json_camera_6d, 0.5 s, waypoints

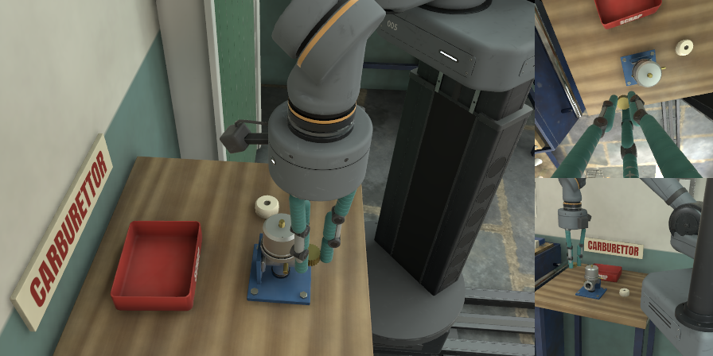R 52 90 617, 1 73 69, -43 -62 66, 24. Base. Camera 619, 0 -73 -68
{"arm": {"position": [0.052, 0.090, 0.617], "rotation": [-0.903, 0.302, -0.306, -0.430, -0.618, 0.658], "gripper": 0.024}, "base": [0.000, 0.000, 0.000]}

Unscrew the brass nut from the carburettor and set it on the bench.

{"arm": {"position": [0.080, 0.193, 0.645], "rotation": [-0.903, 0.296, -0.311, -0.429, -0.612, 0.664], "gripper": 0.000}, "base": [0.000, 0.000, 0.000]}
